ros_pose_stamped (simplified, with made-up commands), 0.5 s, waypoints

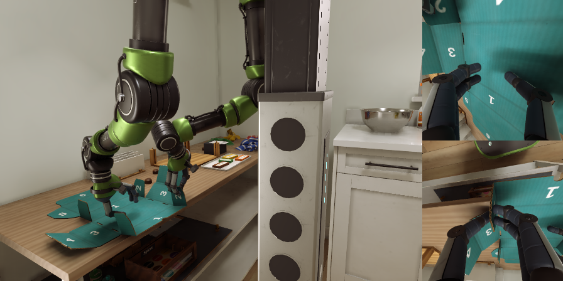R 306 -114 67, 18 -10 -98, 14 99 -8, 0, tips 0 -7 144, 12 8 146, -12 7 145. L 428 11 36, -7 -61 -79, 10 78 -62, 41, tips 0 30 145, 12 -28 147, -12 -28 147. Base. Camera -219 609 407, 46 -87 -18, -88 -47 -3
right_pose: {position: {x: 0.3057, y: -0.1143, z: 0.0672}, orientation: {x: 0.064, y: 0.993, z: -0.047, w: 0.092}}
right_gripper: {position: 0.0000}
right_thumb: {thumb_x: 0.0000, thumb_y: -0.0073, thumb_z: 0.1443}
right_index: {index_x: 0.0115, index_y: 0.0078, index_z: 0.1458}
right_middle: {middle_x: -0.0115, middle_y: 0.0069, middle_z: 0.1453}
left_pose: {position: {x: 0.4277, y: 0.0106, z: 0.0359}, orientation: {x: -0.059, y: -0.944, z: 0.325, w: 0.016}}
left_gripper: {position: 0.0406}
left_thumb: {thumb_x: 0.0000, thumb_y: 0.0298, thumb_z: 0.1455}
left_index: {index_x: 0.0115, index_y: -0.0279, index_z: 0.1466}
left_middle: {middle_x: -0.0115, middle_y: -0.0279, middle_z: 0.1466}
base: {forward: 0.0000, left: 0.0000, turn_left: 0.000}

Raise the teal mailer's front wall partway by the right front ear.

right_pose: {position: {x: 0.3477, y: -0.1197, z: 0.0626}, orientation: {x: 0.060, y: 0.997, z: -0.045, w: -0.001}}
right_thumb: {thumb_x: 0.0000, thumb_y: 0.0088, thumb_z: 0.1363}
right_index: {index_x: 0.0115, index_y: -0.0044, index_z: 0.1397}
right_middle: {middle_x: -0.0115, middle_y: -0.0063, middle_z: 0.1392}
left_pose: {position: {x: 0.4250, y: 0.0126, z: 0.0291}, orientation: {x: -0.058, y: -0.944, z: 0.325, w: 0.020}}
left_gripper: {position: 0.0648}
left_thumb: {thumb_x: 0.0000, thumb_y: 0.0534, thumb_z: 0.1465}
left_index: {index_x: 0.0115, index_y: -0.0280, index_z: 0.1472}
left_middle: {middle_x: -0.0115, middle_y: -0.0280, middle_z: 0.1472}
base: {forward: 0.0001, left: 0.0000, turn_left: 0.000}
